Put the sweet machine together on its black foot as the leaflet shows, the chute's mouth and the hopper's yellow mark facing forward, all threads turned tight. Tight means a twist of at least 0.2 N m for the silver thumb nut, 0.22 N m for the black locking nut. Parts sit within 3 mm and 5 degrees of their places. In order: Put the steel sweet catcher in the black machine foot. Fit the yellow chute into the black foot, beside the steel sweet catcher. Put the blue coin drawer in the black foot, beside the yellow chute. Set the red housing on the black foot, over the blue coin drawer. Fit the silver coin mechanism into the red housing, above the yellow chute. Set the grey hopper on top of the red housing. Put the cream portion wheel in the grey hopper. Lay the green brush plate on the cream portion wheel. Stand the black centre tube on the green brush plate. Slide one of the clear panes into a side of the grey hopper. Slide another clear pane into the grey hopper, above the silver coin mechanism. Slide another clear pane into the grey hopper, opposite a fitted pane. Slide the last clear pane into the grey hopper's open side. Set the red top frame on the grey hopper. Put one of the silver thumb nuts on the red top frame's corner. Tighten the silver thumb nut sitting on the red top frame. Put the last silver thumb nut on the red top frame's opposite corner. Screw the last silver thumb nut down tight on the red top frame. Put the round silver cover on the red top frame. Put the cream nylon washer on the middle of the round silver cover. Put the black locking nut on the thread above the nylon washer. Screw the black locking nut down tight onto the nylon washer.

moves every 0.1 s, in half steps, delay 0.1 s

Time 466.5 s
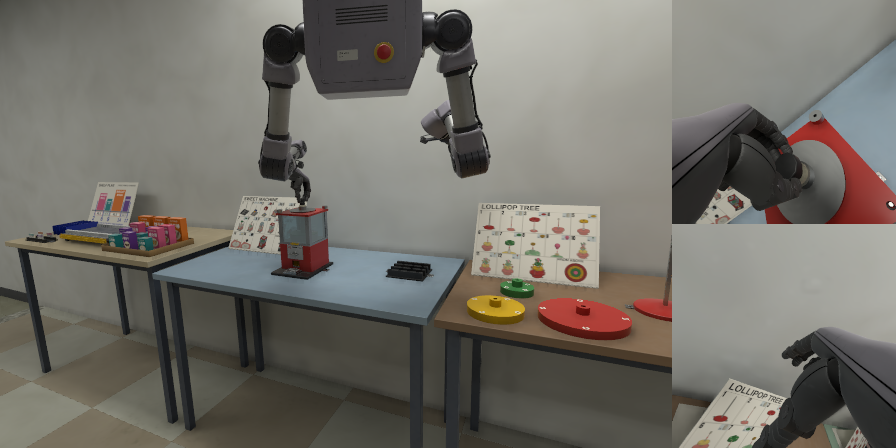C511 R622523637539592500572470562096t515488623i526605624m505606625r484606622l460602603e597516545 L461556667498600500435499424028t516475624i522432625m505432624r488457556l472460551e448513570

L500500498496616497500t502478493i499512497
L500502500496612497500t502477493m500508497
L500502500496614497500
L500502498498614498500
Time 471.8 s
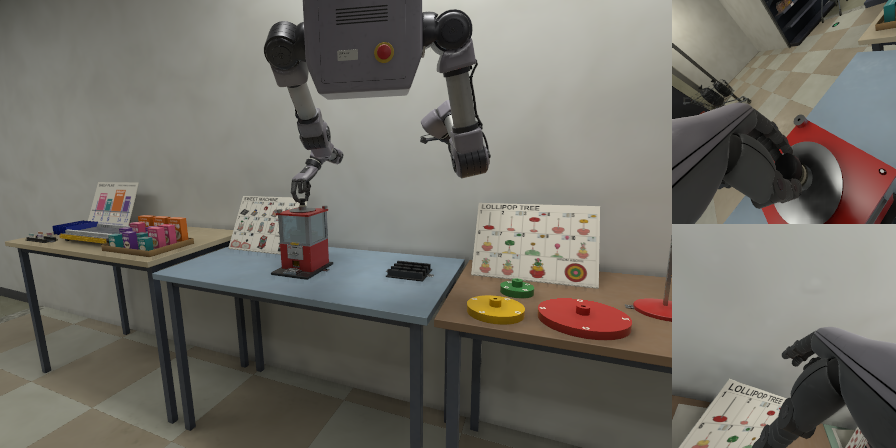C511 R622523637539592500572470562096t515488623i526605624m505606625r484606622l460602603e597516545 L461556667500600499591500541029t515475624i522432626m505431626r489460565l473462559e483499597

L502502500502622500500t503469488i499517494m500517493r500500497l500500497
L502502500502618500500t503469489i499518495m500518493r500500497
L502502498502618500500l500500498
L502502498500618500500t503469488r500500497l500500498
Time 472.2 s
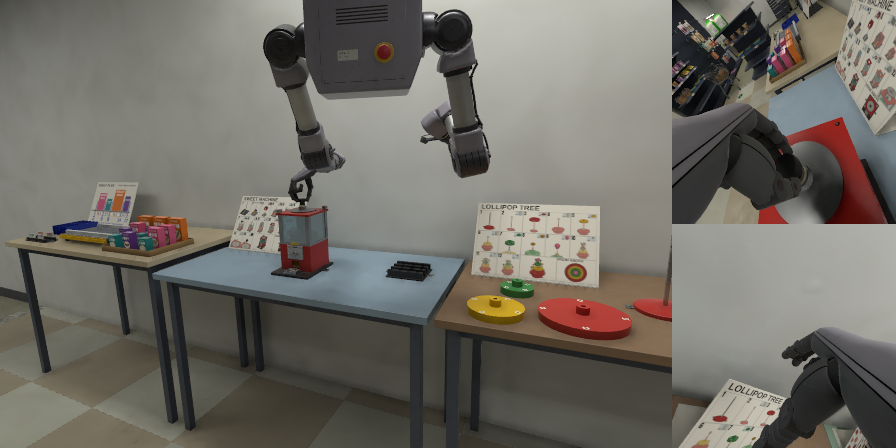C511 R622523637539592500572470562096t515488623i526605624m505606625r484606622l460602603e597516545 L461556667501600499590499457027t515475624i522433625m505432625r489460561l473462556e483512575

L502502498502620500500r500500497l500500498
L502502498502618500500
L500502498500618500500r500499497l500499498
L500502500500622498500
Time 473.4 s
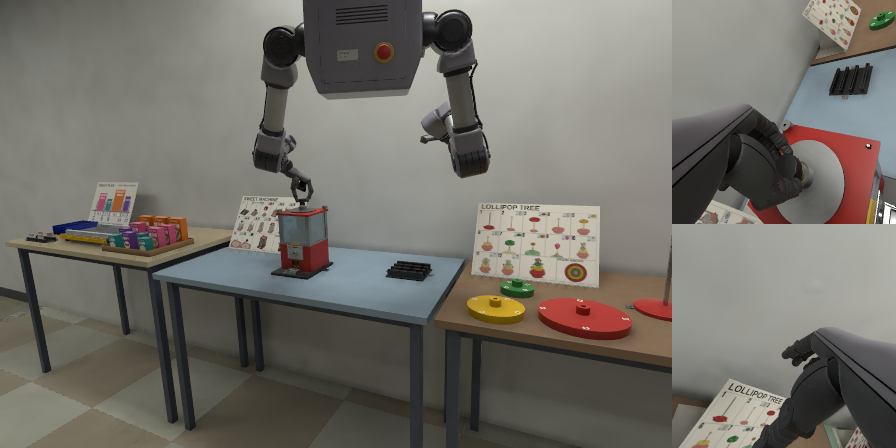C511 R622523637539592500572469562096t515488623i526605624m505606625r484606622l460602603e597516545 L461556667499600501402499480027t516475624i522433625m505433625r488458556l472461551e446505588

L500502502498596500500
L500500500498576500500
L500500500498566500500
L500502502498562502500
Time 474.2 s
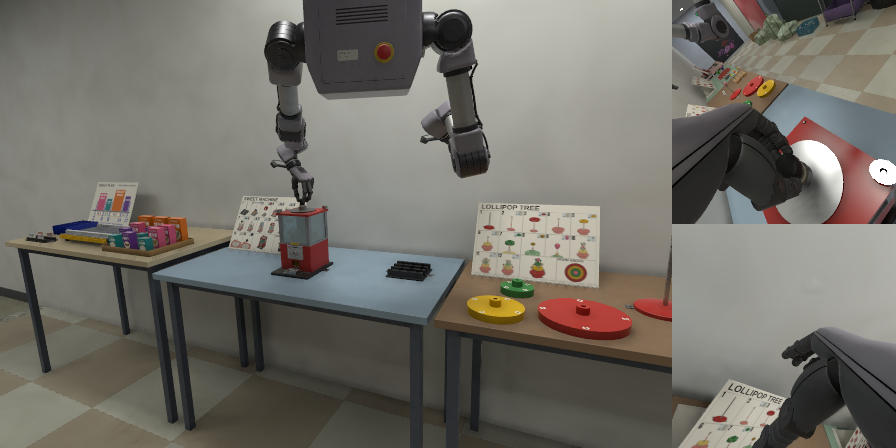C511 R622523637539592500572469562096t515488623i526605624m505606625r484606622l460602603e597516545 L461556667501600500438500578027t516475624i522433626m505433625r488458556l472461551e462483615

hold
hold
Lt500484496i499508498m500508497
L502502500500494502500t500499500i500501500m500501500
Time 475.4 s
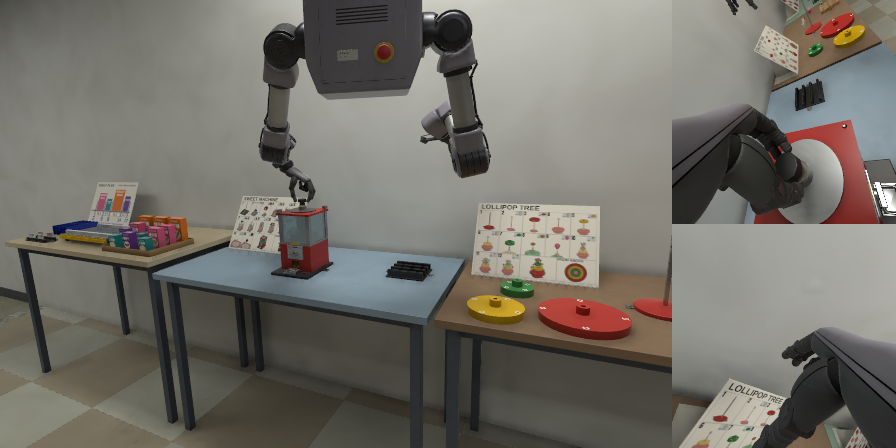C511 R622523637539592500572470562096t515488623i526605624m505606625r484606622l460602603e597516545 L461556667498600499402498481043t516482624i523425625m505424625r489459560l473462554e446506586

L502500500502384498500t499500500r500501505l500501505
L502500500504384499500i500501500r500500504
L504498501504388499500t499499501
L502498500504386499500
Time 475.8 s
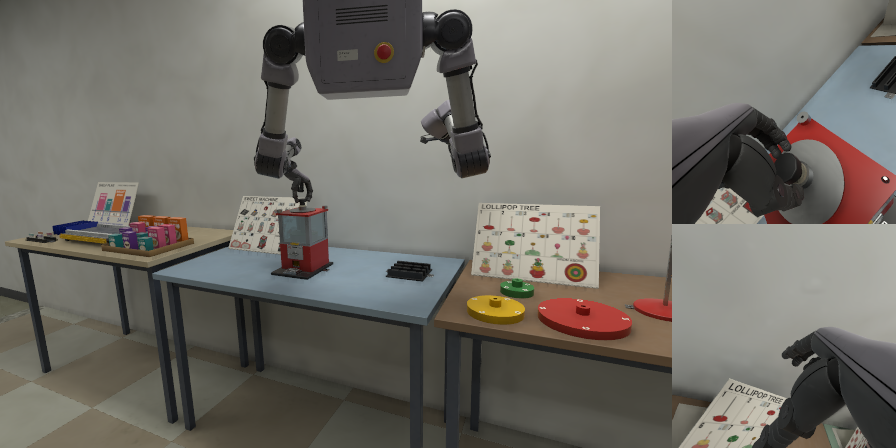C511 R622523637539592500572470562096t515488623i526605624m505606625r484606622l460602603e597516545 L461556667500600499449499414042t515482624i523425625m505424626r489460565l473463559e451514568

L500500502502386500500
L500500502502386502500
L502498502502388502500
L502498502502386502500
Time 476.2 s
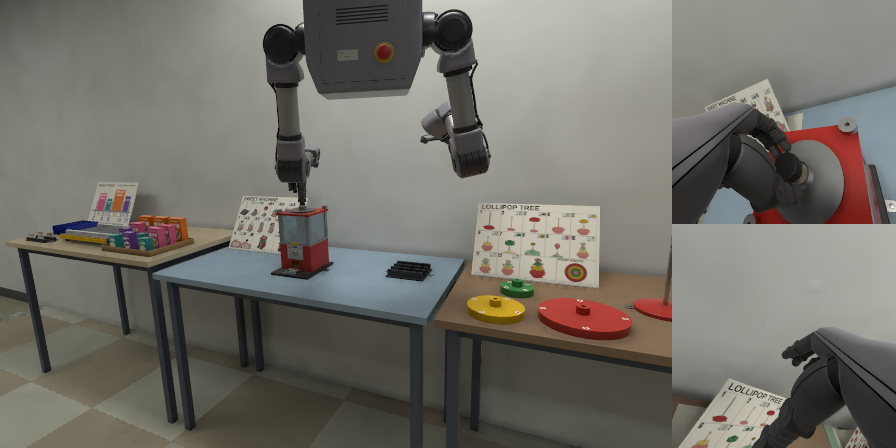C511 R622523637539592500572469562096t515488623i526605624m505606625r484606622l460602603e597516545 L461556667501600499529499404041t515481625i523425625m505425626r489460566l473463559e470517563

L502500502499388504500
L502500502499386504500
L502498502500386502500
L500498502500386502500
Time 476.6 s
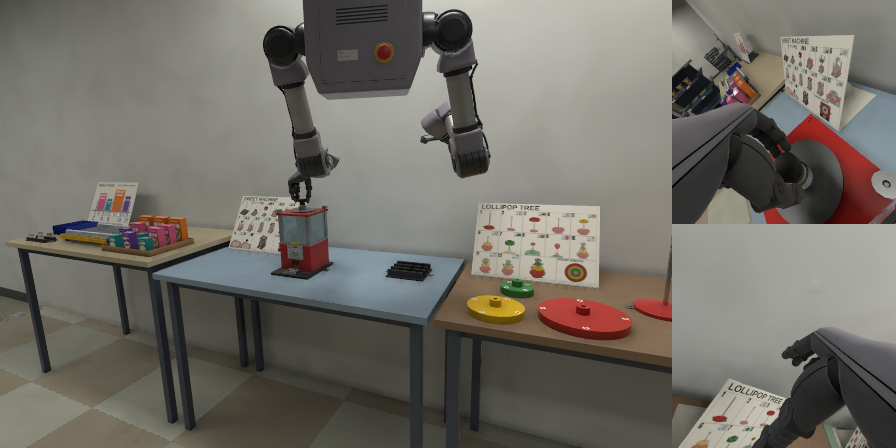C511 R623523637539592500572469562096t515488623i526605624m505606625r484606622l460602603e597516545 L461556667502600500594498466041t515481625i523425625m505425626r489460566l473463559e482512574

L498498502500386502500
L498498502500386502500
L498498502498384502500
L498496502498386502500
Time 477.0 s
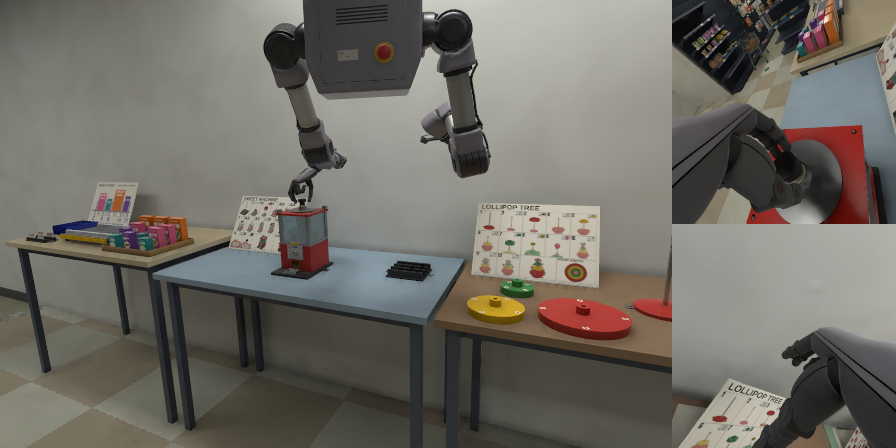C511 R622523637539592500572469562096t515488623i526605624m505606625r484606622l460602603e597516545 L461557667501600501593499537041t515481625i523425625m505425626r489460566l473463559e484501595

L498496500498386500500
L498498498498394500500
L498496498498430500500
hold
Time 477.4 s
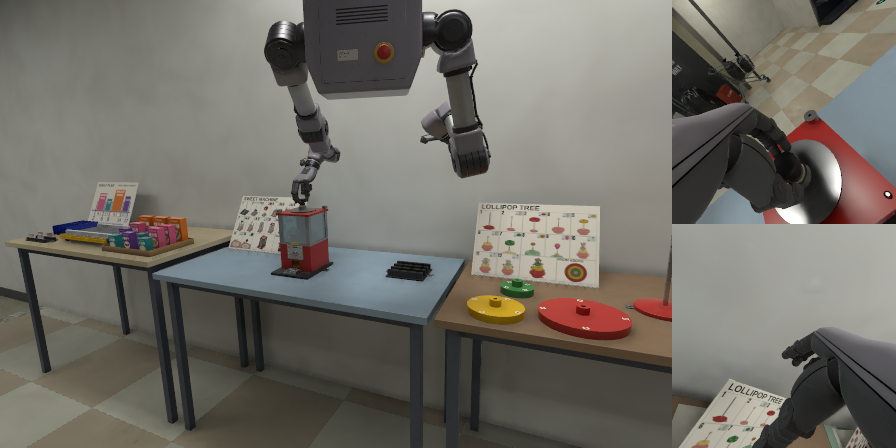C511 R622523638539592501572469562096t515488623i526605624m505606625r484606622l460602603e597516545 L461556667499600501547499588041t515481625i523425625m505425626r489460566l473463559e479484613

hold
L500498500498500500500
hold
hold
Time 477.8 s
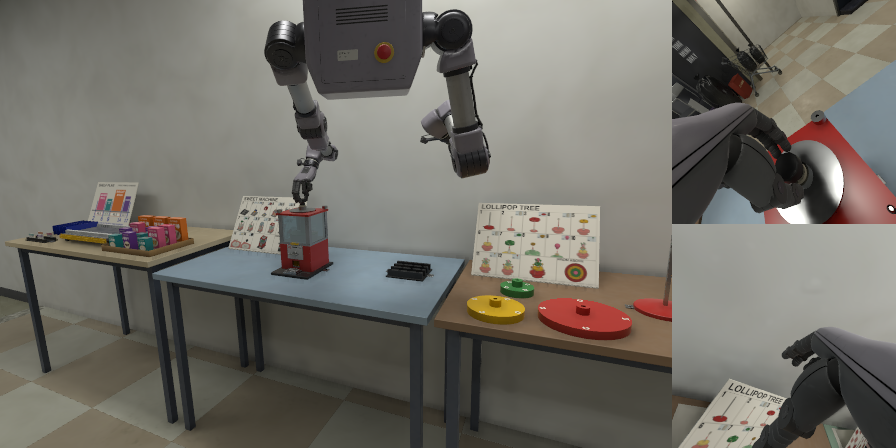C511 R622523637539592500572470562096t515488623i526605624m505606625r484606622l460602603e597516545 L461556667500600500545500589041t515481625i523425625m505425626r489460566l473463559e479483614

L498500500500502500500t500498500i500501500m500502500
L498500500500506500500t500494500i500505500m500506500
L500500500500518500500t500491500i499508500m500509500
L502502500500530500500t500489500i499510500m500510500
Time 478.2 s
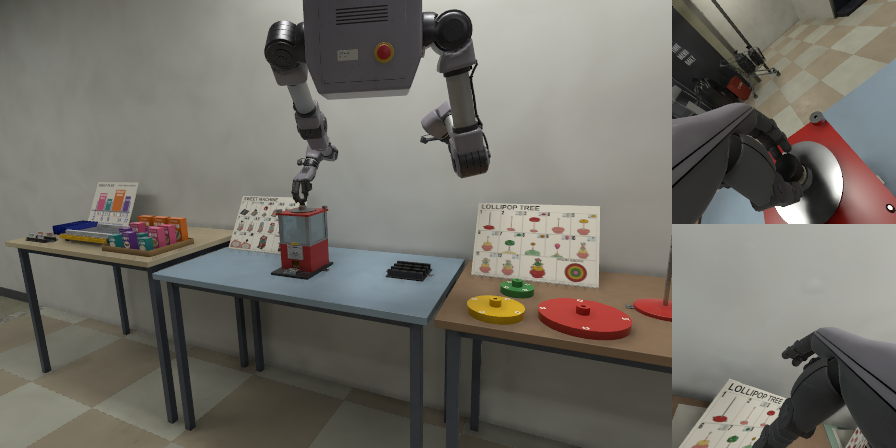C511 R622523637539592500572470562096t515488623i526605624m505606625r484606622l460602603e597516545 L461556667500600500551500586032t515477625i523429625m505430626r489460566l473463559e479485612

L502502500500552500500t500500499i500504500m500506500
L502502500500570500500t500493498m500504498
L502502500500580500500t502480494i499508498m500509496r500500498l500500498
L502502502500580500500t503468489i499513496m500513494r500500497
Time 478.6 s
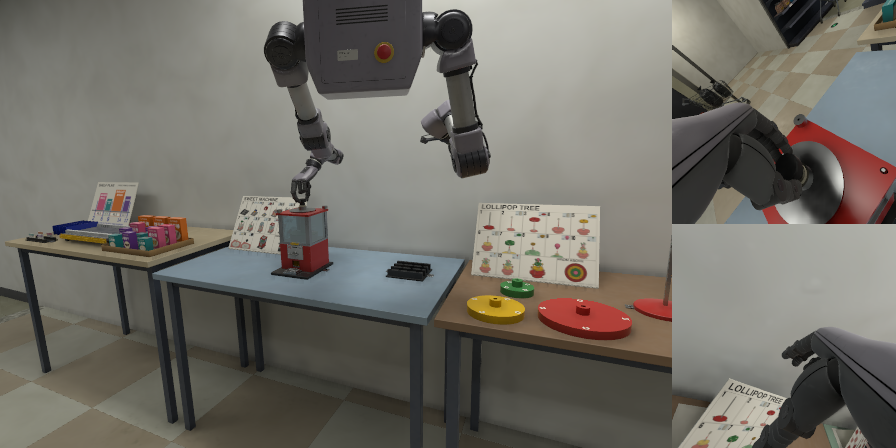C511 R622523637539592500572470562096t515488623i526605624m505606625r484606622l460602603e597516545 L461556667500600499584500555029t515475624i522431626m505432626r489460565l473463559e483496601

L502500500502580500500t503466487i499516495m500516493l500500497
L500500500502582500500i499516495m500517493r500500497
L500500500502580502500t503468488r500500497l500500498
L500500502500582502500l500500498
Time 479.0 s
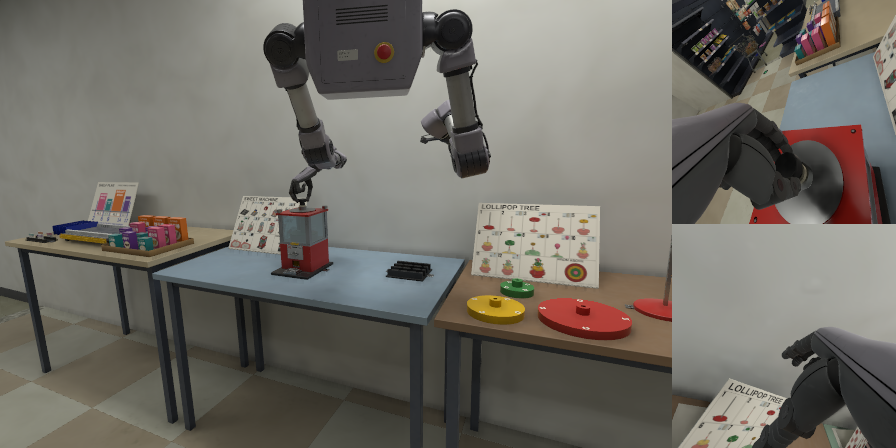C511 R623523637539592500572470562096t515488623i526605624m505606625r484606622l460602603e597516545 L461556667500600500600500492027t515474624i522432625m505432625r489460561l473463555e484507585

L500500502500582500500r500500497l500500498
L500500500500580500500
L502500500502580500500r500499497l500499498
L502500500502578500500
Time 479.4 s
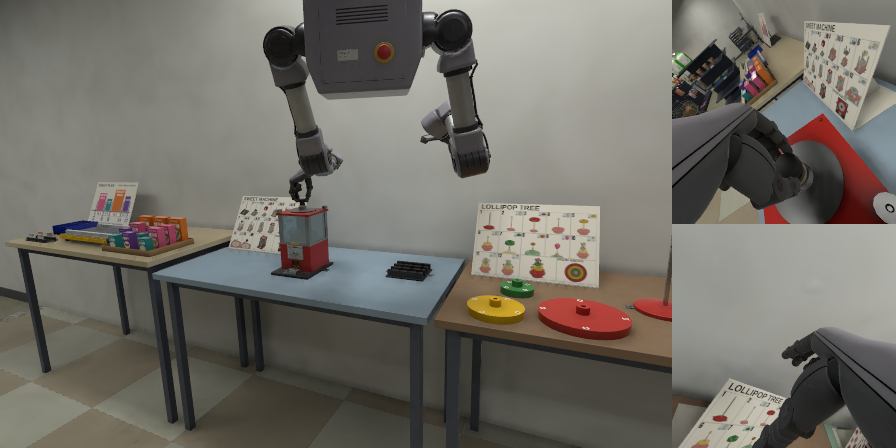C511 R622523637539592500572470562096t515488623i526605624m505606625r484606622l460602603e597516545 L461556667500600500578500437027t514474624i522432625m505432625r488459558l473462553e482513572

L500500500500578500500
L500500500500580500500r500499499l500499499
L500500500500578498500
L502500500500580498500
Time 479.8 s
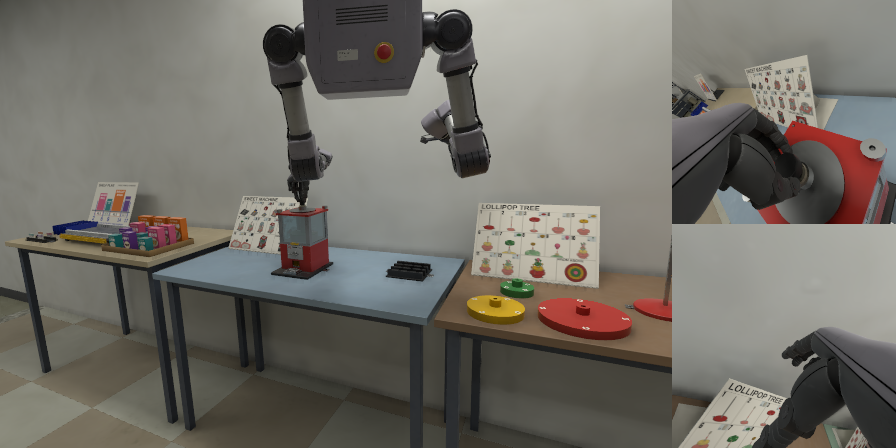C511 R622523637539592500572470562096t515488623i526605624m505606625r484606622l460602603e597516545 L461556667500600500530500405027t514474624i522432625m505432625r488458556l472461552e473517564

L502500500500582500500r500499499l500499499
L502500500500580500500
L502500500500580500500
L502500500498580498500
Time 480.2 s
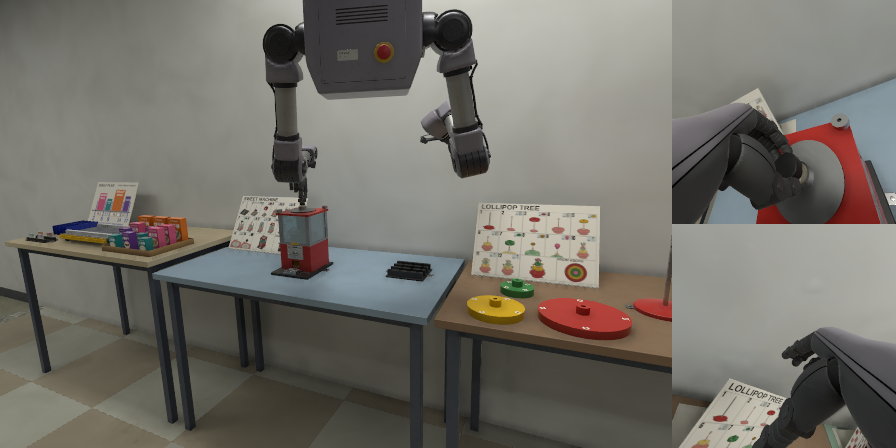C511 R622523637539592500572470562096t515488623i526605624m505606625r484606622l460602603e597516545 L461556667499600500472500404027t515474624i522432625m505432625r488457556l472460551e459517563

L502500500498580498500
L502500500498580498500
L502500500498580498500
L502500500500580498500
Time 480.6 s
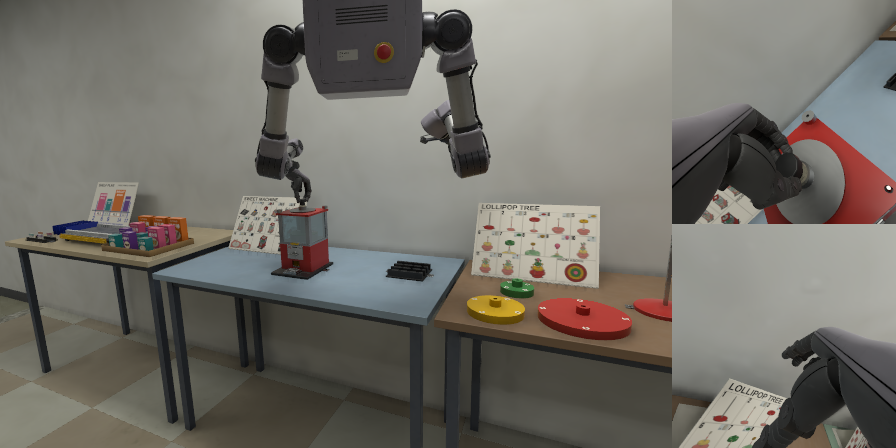C511 R622523637539592500572470562096t515488623i526605624m505606625r484606622l460602603e597516545 L461556667499600500424499435027t517474624i522432625m505433625r488457556l472460551e447512572

L502500498500580498500
L502500498498578498500
L502500498498558500500
L502500498500476500500t498467487i499516495m500514494
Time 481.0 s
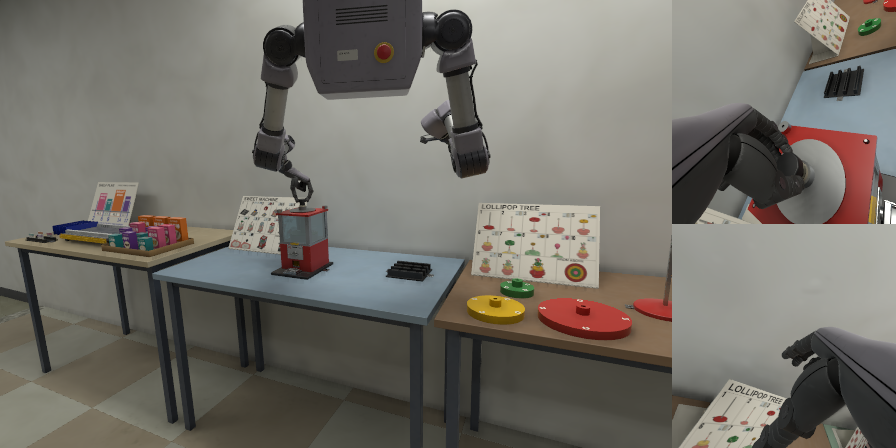C511 R622523638539592500572469562096t515488623i526605624m505606625r484606622l460602603e597516545 L461556667500600500403500475026t521474624i522432625m505434625r488457556l472460551e445506584

hold
L500500498t497467487
hold
hold
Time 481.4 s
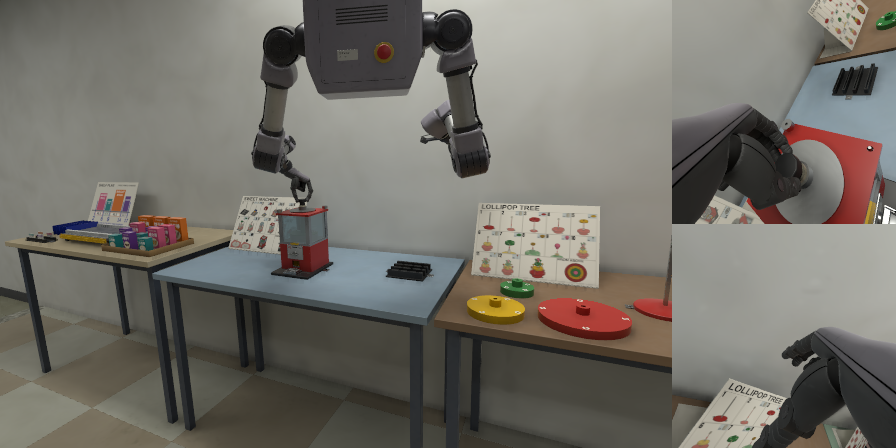C511 R622523637539592500572470562096t515488623i526605624m505606625r484606622l460602603e597516545 L461556667500600500410500456027t515474624i522432625m505432625r488457556l472460551e444509579

L501500504502514500500
L501500504502528500500
L501500504500522500500
hold
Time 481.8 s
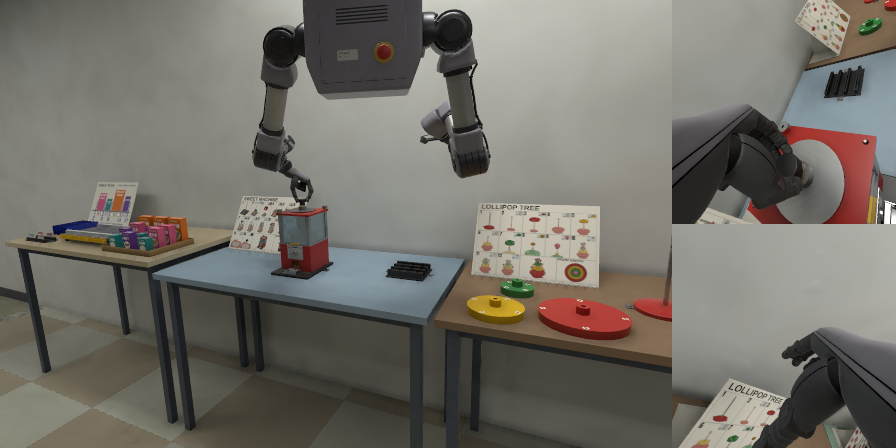C511 R622523637539592500572470562096t515488623i526605624m505606625r484606622l460602603e597516545 L461556667500600501405500468026t518474624i522432625m505433625r488457556l472460551e444507582

hold
Lt498475492i499512497m500511496
Lt499491498i500504499m500504499
Lt500501500i500499500m500499500
hold
Lt499500500i500499500m500499500
Lt499500500i500499500m500499500
Lt499501500i500497500m500497500
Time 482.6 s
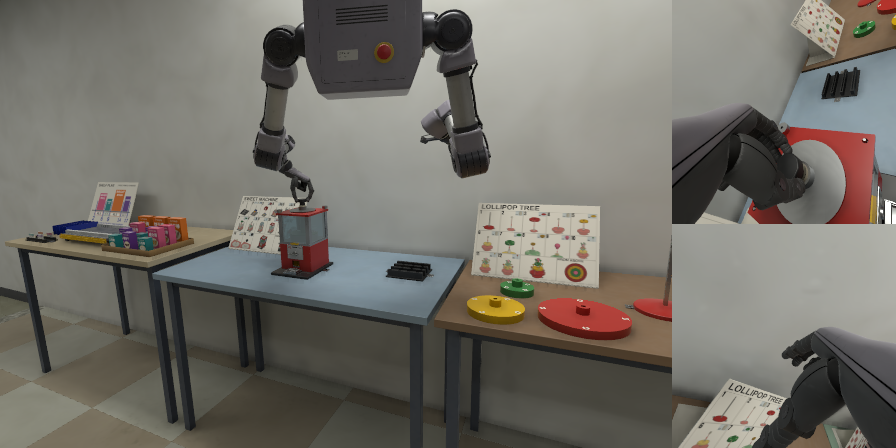C511 R622523637539592500572470562096t515488623i526605624m505606625r484606622l460602603e597516545 L461556667500600500405500468032t519478625i523430625m505432625r488457556l472460551e445507583

Lt498506499i501494500m500493500r500501503l500501502
Lt497507499i501493500m500493500r500501505l500502505
Lt497505499i500496500r500501506l501502506
Lt498501500i500499500r500501506l500501505
Lt499499500r500501505l500500504
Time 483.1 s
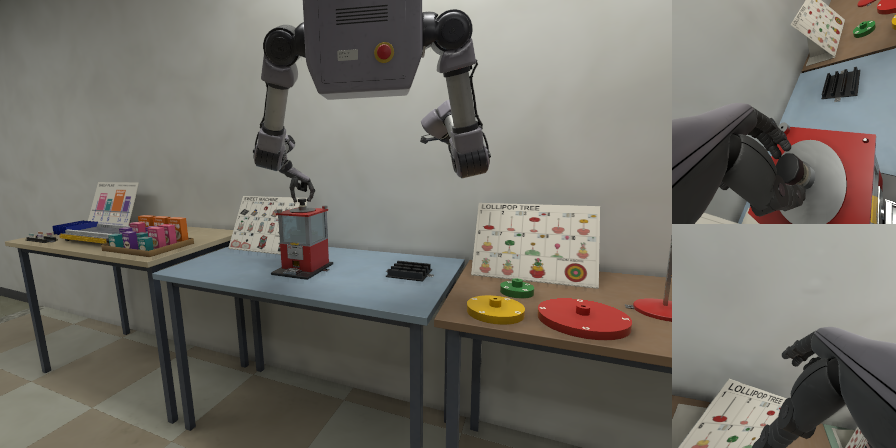C511 R622523637539592500572470562096t515488623i526605624m505606625r484606622l460602603e597516545 L461556667500600501405500468045t515484624i523424625m505424625r489459562l473462557e445507583

L500496498r500501504
L503480492t500499500
L508464483
L525470463
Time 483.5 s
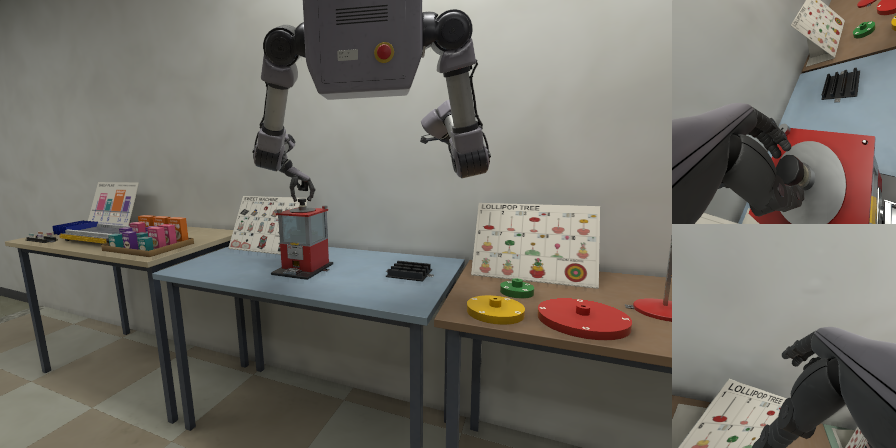C511 R622523637539592500572470562096t515488623i526605624m505606625r484606622l460602603e597516545 L462553666500600501405500468044t515483624i523424625m505424625r489460566l473462559e444508581

L540484441500500500500
L548492428
L545492431
L538492444
